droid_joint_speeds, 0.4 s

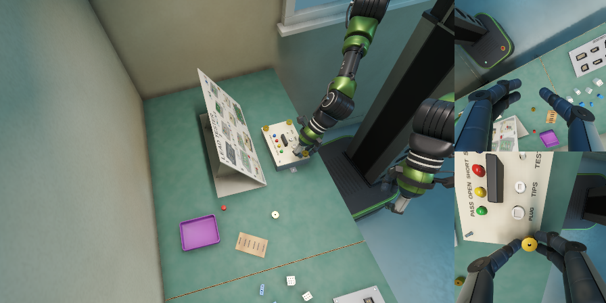R joints -44 2 72 -34 -46 -123, 416 37 66, 0 -1 -100, -100 -9 0, 20, tips 0 -22 146, 12 15 147, -12 15 147. L joints 12 -17 124 -24 -75 -143, 389 329 268, 0 0 -100, 65 76 0, 29, tips 0 23 145, 12 -22 147, -12 -23 147. Torso joints 833. Base. Camera 810 422 926, -13 -51 -85, -92 38 -9

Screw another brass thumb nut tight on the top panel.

[0.00, -0.01, 0.01, 0.00, 0.00, 0.00, 0.99, 0.000, 0.031, -0.010, 0.000, -0.008, -0.007, 0.000, -0.021, -0.008, 0.00, 0.00, 0.00, 0.00, 0.00, 0.00, 0.77, 0.000, 0.000, 0.000, 0.000, 0.000, 0.000, 0.000, 0.000, 0.000, 0.000, 0.000, 0.000, 0.000]
